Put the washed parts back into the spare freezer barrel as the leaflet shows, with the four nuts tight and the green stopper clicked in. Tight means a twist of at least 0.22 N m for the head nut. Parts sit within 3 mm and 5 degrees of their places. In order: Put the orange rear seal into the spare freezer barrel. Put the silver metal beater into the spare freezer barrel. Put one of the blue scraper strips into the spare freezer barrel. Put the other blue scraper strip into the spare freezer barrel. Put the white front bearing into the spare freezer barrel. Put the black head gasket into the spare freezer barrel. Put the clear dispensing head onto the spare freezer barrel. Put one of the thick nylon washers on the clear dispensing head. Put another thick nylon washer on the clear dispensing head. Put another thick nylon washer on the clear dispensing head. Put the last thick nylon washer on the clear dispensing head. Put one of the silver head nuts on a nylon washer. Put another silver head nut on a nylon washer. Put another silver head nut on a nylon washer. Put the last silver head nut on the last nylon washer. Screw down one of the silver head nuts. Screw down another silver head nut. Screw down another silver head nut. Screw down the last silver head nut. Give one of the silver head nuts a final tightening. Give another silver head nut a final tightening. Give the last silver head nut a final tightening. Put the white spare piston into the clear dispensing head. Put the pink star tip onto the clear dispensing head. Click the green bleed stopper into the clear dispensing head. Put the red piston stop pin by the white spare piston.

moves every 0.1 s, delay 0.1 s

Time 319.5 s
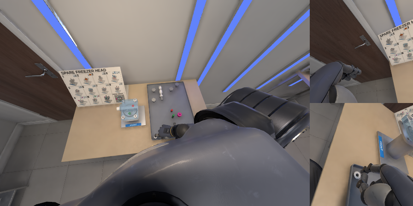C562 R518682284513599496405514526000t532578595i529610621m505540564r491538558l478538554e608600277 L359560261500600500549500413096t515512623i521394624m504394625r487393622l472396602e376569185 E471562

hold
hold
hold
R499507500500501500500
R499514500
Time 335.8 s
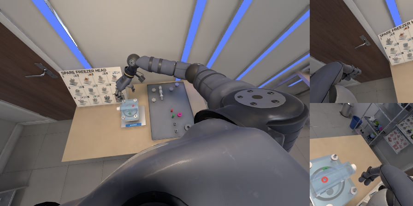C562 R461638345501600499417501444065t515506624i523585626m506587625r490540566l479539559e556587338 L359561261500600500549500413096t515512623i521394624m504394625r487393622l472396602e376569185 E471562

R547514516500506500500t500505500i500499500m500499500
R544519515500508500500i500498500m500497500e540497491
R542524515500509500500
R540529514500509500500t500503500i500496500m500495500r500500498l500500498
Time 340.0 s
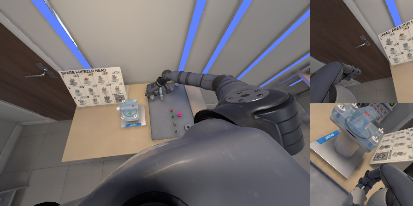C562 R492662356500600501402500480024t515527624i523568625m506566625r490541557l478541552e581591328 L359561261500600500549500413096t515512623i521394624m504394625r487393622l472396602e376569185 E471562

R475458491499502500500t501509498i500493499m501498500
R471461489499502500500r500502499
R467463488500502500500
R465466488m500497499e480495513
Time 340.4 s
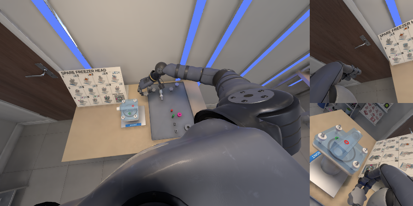C562 R479645351500600500402500483025t514527624i525568626m506567625r490543556l478542551e577588332 L359561261500600500549500413096t515512623i521394624m504394625r487393622l472396602e376569185 E471562

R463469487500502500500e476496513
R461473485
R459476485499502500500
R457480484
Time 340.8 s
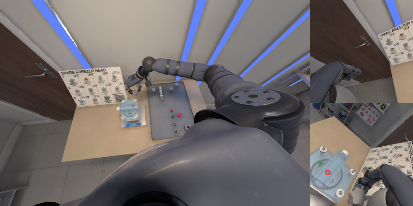C562 R464635346500600500401500485025t514527624i525568626m506567625r490543556l478542551e565587337 L359560261500600500549500413096t515512623i521394624m504394625r487393622l472396602e376569185 E471562

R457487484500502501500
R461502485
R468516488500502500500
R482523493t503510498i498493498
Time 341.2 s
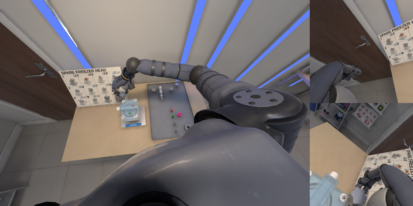C562 R447635339500600499401500488025t514527624i525568626m506567625r490543556l478542551e549590337 L359560261500600500549500413096t515512623i521394624m504394625r487393622l472396602e376569185 E471562

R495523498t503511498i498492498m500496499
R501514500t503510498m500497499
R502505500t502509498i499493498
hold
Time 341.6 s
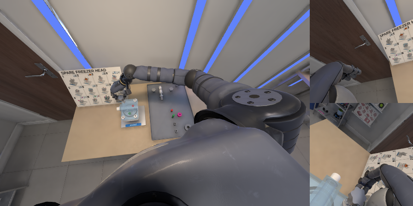C562 R445641338500600499401500488025t515527624i524568626m506567625r490543556l478542551e547593335 L359560261500600500549500413096t515512623i521394624m504394625r487393622l472396602e376569184 E471562

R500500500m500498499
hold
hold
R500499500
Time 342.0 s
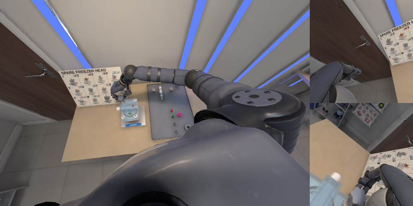C562 R445641339500600499401500488025t515527624i524568625m506567625r490543556l478542551e548593335 L359560261500600500549500413096t515512623i521394624m504394625r487393622l472396602e376569185 E471562

hold
R500499500
hold
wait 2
R502501502497500502500
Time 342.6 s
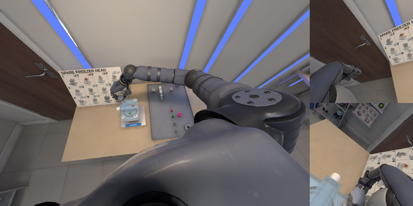C562 R445641339500600499401500488025t515527624i524568625m506567625r490543556l478542551e548593335 L359560261500600500549500413096t515512623i521394624m504394625r487393622l472396602e376569185 E471562

R503502504494500503500
R502503504495500502500
R501503502
R500504500
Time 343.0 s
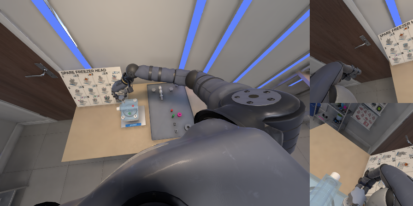C562 R446642340497600493401496488025t515527624i524568625m506567625r490543556l478542551e549594334 L359560261500600500549500413096t515512623i521394624m504394625r487393622l472396602e376569184 E471562

R500504499
R500504499
R500504500
R500502500
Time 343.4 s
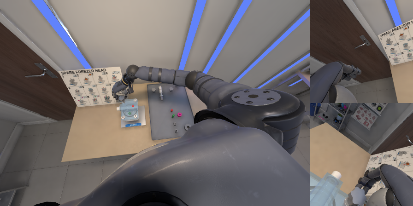C562 R446644340497600493401496488025t515527624i524568625m506567625r490543556l478542551e549594334 L359560261500600500549500413096t515512623i521394624m504394625r487393622l472396602e376569185 E471562

R500501500
hold
Rm500499500
Rt501508498i499495498
Rt500503500i500498500m500499500
Rt500499500i500501500m500501500
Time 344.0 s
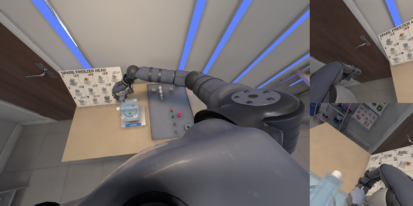C562 R446644340497600493401496488027t516525625i524569626m506567625r490543556l478542551e548594334 L359560261500600500549500413096t515512623i521394624m504394625r487393622l472396602e376569185 E471562

Rt500498500i500502500m500502500
Rt500497500i500503500m500504500
Rt500496500i500504500m500505500
Rt500495500i500505500m500505500r500498504l500498504
Rm500504500r500499503l500499503
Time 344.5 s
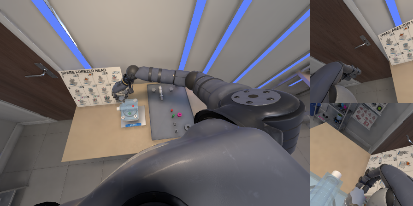C562 R446644340497600493401496488037t515521625i524573625m506572625r490542558l478541553e549594334 L359560261500600500549500413096t515512623i521394624m504394625r487393622l472396602e376569185 E471562

Rr500498507l501498506
Rr500499504l501500503
Rr500500504l500500503
Rr500500502l500500502
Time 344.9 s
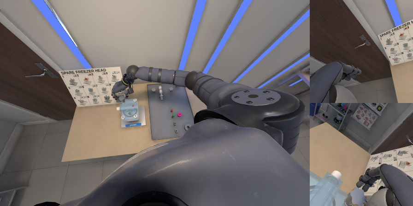C562 R446644340497600493401496488040t515519625i524575625m506574625r490541563l478540557e548594334 L359560261500600500549500413096t515512623i521394624m504394625r487393622l472396602e376569185 E471562

Rr500500502
Rr500500502
Rr500500502l501500501
R500498500t500497500i499503500m500503500r500499501
R501489500r500499501
R504479502l500499501
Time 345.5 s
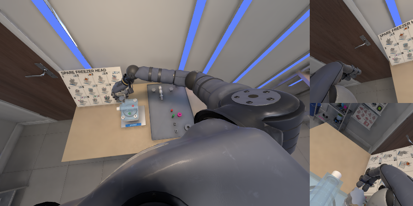C562 R446642340497600493401496488044t515517625i523577625m506576625r490540566l479540559e549594334 L359560261500600500549500413096t515512623i521394624m504394625r487393622l472396602e376569185 E471562

R517478508500501500500
R531483516500502500500e530487506
R541492521500503500500
R545500522500503500500
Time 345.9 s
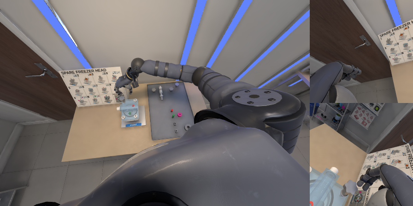C562 R457635346497600494400496491045t515517625i523578625m506577625r490540566l478539560e560589337 L359561261500600500549500413096t515512623i521394624m504394625r487393622l472396602e376569185 E471562

R546506522500503500500
R544507522501504499500
R544510522500504499500
R543511522500505500500
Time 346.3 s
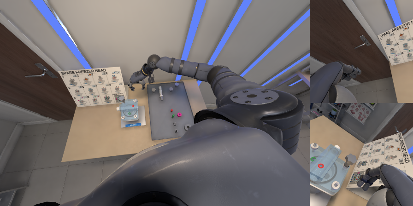C562 R477639356497600495400497496045t515517625i523578625m506577625r490540566l478539560e576586334 L359561261500600500549500413096t515512623i521394624m504394625r487393622l472396602e376569185 E471562

R544513522501505499500
R544514522501505499500
R543515522501506499500
R542517521501507499500
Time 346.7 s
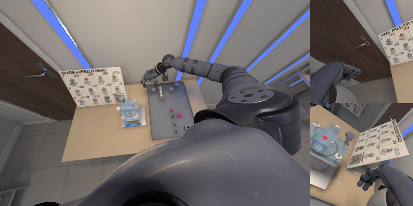C562 R498645367498600497400498506045t515517625i523578625m506577625r490540566l478539560e588583329 L359560261500600500549500413096t515512623i521394624m504394625r487393622l472396602e376569185 E471562

R542518521501507500500e519492492
R542519521500507500500
R541521521501507499500
R540523520501508499500
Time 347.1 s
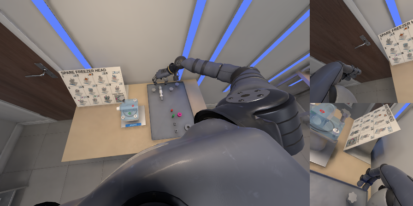C562 R517654376498600498401498517045t515517625i523578625m506577625r490540566l478539560e596580325 L359560261500600500549500413096t515512623i521394624m504394625r487393622l472396602e376569185 E471562

R539525519501509499500
R537527518501509499500
R533531517501509499500
R528534514501509498500
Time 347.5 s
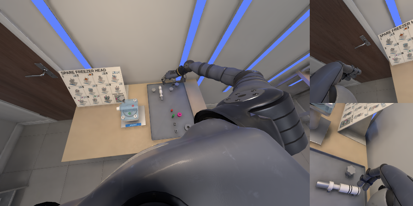C562 R531665383498600499404499529045t515517625i523578625m506577625r490540566l478539560e597583322 L359560261500600500549500413096t515512623i521394624m504394625r487393622l472396602e376569185 E471562

R519532509501507498500
R509527504501505499500
R503516502
hold
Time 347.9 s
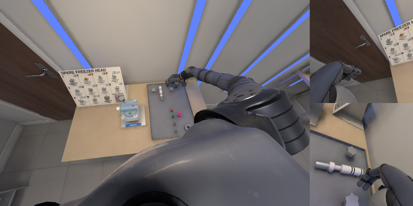C562 R536676386500600500407500536045t515517625i523578625m506577625r490540566l478539560e594589321 L359560261500600500549500413096t515512623i521394624m504394625r487393622l472396602e376569184 E471562

R500500500
hold
R500501500
R500508500
R500515500t500502500i500497500m500498500
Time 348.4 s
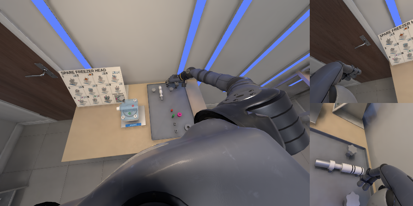C562 R536679386500600500407500536045t515517625i523578625m506577625r490540566l478539560e593590321 L359560261500600500549500413096t515512623i521394624m504394625r487393622l472396602e376569185 E471562

R500517500t500506499i500498500l500500499
R500514500t500502500i500498500l501500500
R500508500t500505500i500498500m500498500
R500502500t500499500i500499500m500499500
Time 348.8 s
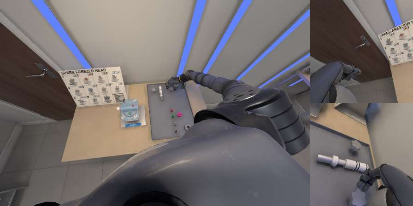C562 R536684386500600500407500536038t515521624i523575625m506574625r490540566l479539560e589594320 L359560261500600500549500413096t515512623i521394624m504394625r487393622l472396602e376569184 E471562

hold
Rt499503500i501496500m500496500
Rt500510500i501489500m500489500
Rt500504500i500498500m500499500
Ri500498500m500498500
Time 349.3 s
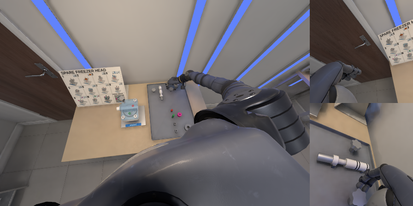C562 R536683386500600500407500536028t515525625i524568626m506568625r490540566l479539560e589594320 L359560261500600500549500413096t515512623i521394624m504394625r487393622l472396602e376569185 E471562

Rt500504499i499498499m500499499
Rt501509498i499494499m500494499r500500498l500501498
Rt501514497i499492498m500493498r500500497l500500497
Rt501514496
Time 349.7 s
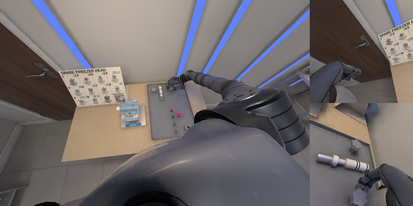C562 R536683386500600500407500536027t515525624i523568625m507568625r490540565l479539559e589594320 L359560261500600500549500413096t515512623i521394624m504394625r487393622l472396602e376569185 E471562

Rm499494498r500500497l501500497
Rt501514497r500500497
Ri499493499m499493498l501501498
Rt501513497r500500497l500500498
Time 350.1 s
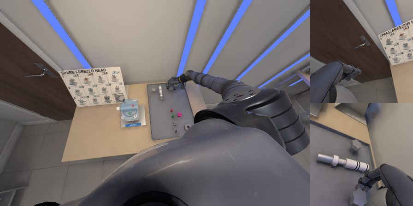C562 R536683386500600500407500536026t515526624i524568625m506568625r490540561l479539555e589594320 L359560261500600500549500413096t515512623i521394624m504394625r487393622l472396602e376569185 E471562

hold
R500499500r500501497l500500498e501496502
R500493500
R500486499
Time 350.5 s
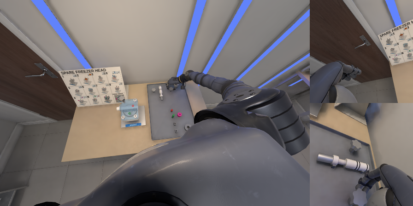C562 R536683386500600500407500536026t515526624i523568626m506567625r490541558l479540553e590592321 L359560261500600500549500413096t515512623i521394624m504394625r487393622l472396602e376569184 E471562

R497478496500498500500r500501498l500501499
R493471491500496500500
R486465485500495500500
R480464479500495500500r499501499l500501499
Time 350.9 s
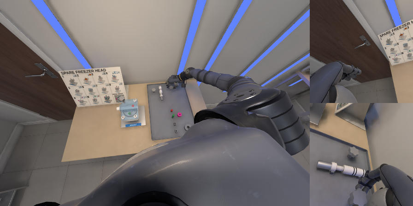C562 R534673383500600500406500533026t515526624i523568626m506567625r490541557l479540552e597585321 L359560261500600500549500413096t515512623i521394624m504394625r487393622l472396602e376569184 E471562

R476466474500494500500
R474469471499494500500
R472472469499494501500
R472474469499494501500
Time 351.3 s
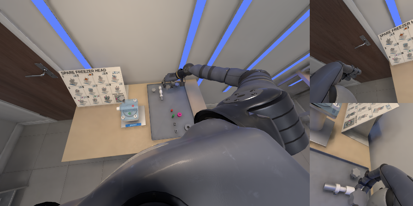C562 R521657370500600500403500523026t515526624i523568626m506567625r490542556l478541551e602577321 L359560261500600500549500413096t515512623i521394624m504394625r487393622l472396602e376569185 E471562

R471476468500494500500
R470478467500494500500
R469480466499494500500e496499505
R468480466499494500500
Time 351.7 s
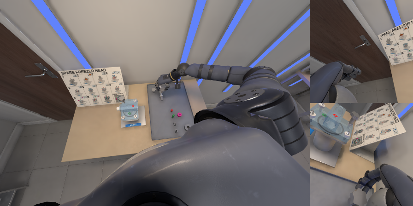C562 R510648357500600500401500516026t515526624i523568626m506567625r490542556l478541551e601576323 L359560261500600500549500413096t515512623i521394624m504394625r487393622l472396602e376569185 E471562

R469482466500494500500
R469483466500494500500
R468484465499494501500
R468485465499494501500
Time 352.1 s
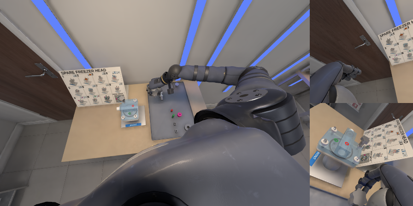C562 R495639340500600500400500505026t515526624i523568626m506567625r490542556l478541551e596580325 L359560261500600500549500413096t515512623i521394624m504394625r487393622l472396602e376569185 E471562

R468487464500494500500
R467489464500494500500
R466491464500494500500
R467494464500494500500
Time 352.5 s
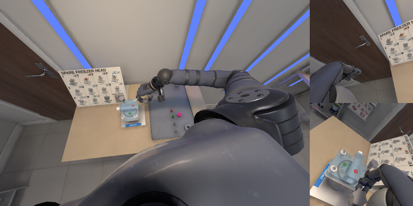C562 R482635326500600500400500498026t515526624i523568626m506567625r490542556l478541551e584589328 L359560261500600500549500413096t515512623i521394624m504394625r487393622l472396602e376569185 E471562

R469500465500494500500
R472507469500494500500
R483515481
R494520492
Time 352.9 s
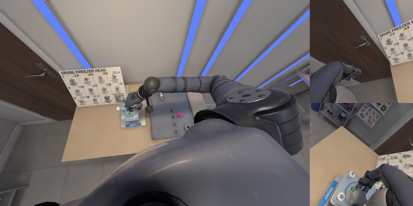C562 R469637312500600500401500489026t515526624i523568626m506567625r490542556l478541551e571597327 L359561261500600500549500413096t515512623i521394624m504394625r487393622l472396602e376569185 E471562

R500514498500499501500
Rt500513497m500494498r500501500
R501500501
hold
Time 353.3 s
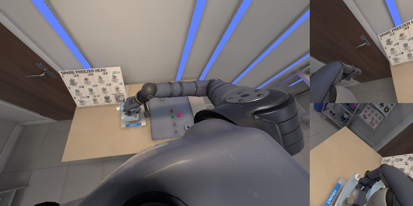C562 R469641311500600500401500488026t515526624i523568626m506568625r490542556l478541551e571598326 L359560261500600500549500413096t515512623i521394624m504394625r487393622l472396602e376569184 E471562

hold
R500501500499500502500
R501502500499500504500
R502503500
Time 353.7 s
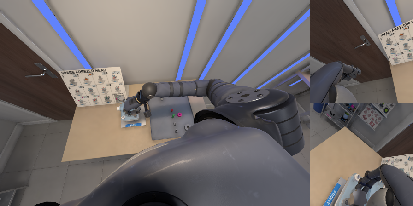C562 R469641311497600499401497488026t514526624i523567626m506568625r490543556l478541551e573598325 L359561261500600500549500413096t515512623i521394624m504394625r487393622l472396602e376569185 E471562

R502503500
R501504500
R499505499
R499505499
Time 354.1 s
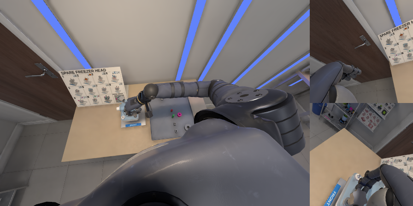C562 R469643311496600499401496488026t514526624i523567626m506568625r490543556l478541551e574599325 L359560261500600500549500413096t515512623i521394624m504394625r487393622l472396602e376569185 E471562

R500500500
R500496501
hold
hold
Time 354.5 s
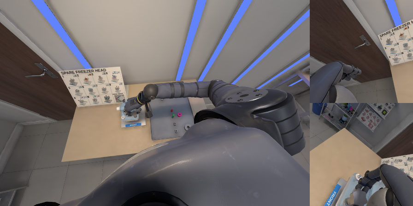C562 R469643311496600499401496488026t514526624i523567626m506568625r490543556l478541551e573599325 L359560261500600500549500413096t515512623i521394624m504394625r487393622l472396602e376569185 E471562

hold
hold
R500497500
R500494500
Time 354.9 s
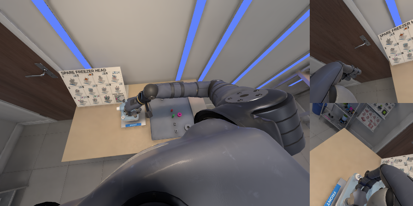C562 R469642311496600499401496488026t514526624i523567626m506568625r490543556l478541551e573599325 L359560261500600500549500413096t515512623i521394624m504394625r487393622l472396602e376569185 E471562

R500495500
R500498500
hold
Rt502514497
hold
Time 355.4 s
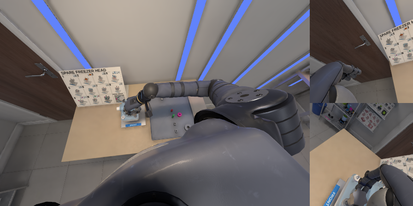C562 R469641311496600499401496488026t514526624i523567626m506568625r490543556l478541551e573598325 L359560261500600500549500413096t515512623i521394624m504394625r487393622l472396602e376569185 E471562

R501501499
R501502498501500500500
R501503498
R500504499
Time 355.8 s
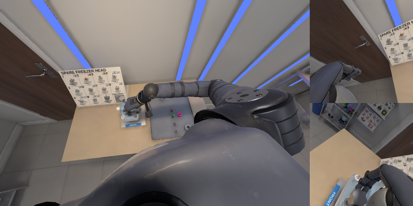C562 R469642311496600500401496488026t514526624i523567626m506568625r490543556l478541551e574599325 L359560261500600500549500413096t515512623i521394624m504394625r487393622l472396602e376569185 E471562

R500504500
R500504500
R500504500
R500504500
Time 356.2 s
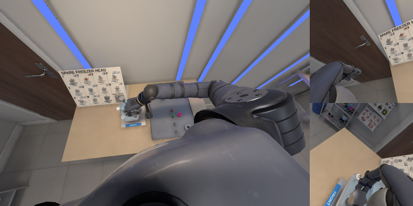C562 R469644311496600500401496488026t514526624i523567626m506568625r490543556l478541551e574599324 L359560261500600500549500413096t515512623i521394624m504394625r487393622l472396602e376569185 E471562

hold
hold
hold
Rt502510497i500495498m500495498
Rt501504499i500498499m500498499
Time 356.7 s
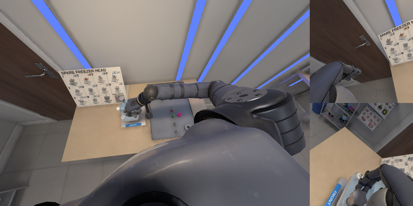C562 R469644311496600500401496488029t514524624i524568625m506568625r490543556l478541551e574599324 L359560261500600500549500413096t515512623i521394624m504394625r487393622l472396602e376569185 E471562

Rt500499500i500501500m500501500
Rt500498500i500502500m500502500
Rt500497500i500504500m500504500
Rt500496500i500505500m500505500
Rt500495500i500505500r500499502l500500503
Rt501497500m500503500r500498506l500499503
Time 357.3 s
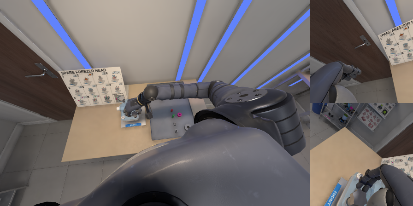C562 R469644311496600500401496488037t514521624i524573625m506573625r490543557l478541551e574599324 L359560261500600500549500413096t515512623i521394624m504394625r487393622l472396602e376569185 E471562

Rr500499504l501498506
Rl500499504
Rr500500502l500500503
Rl500500502
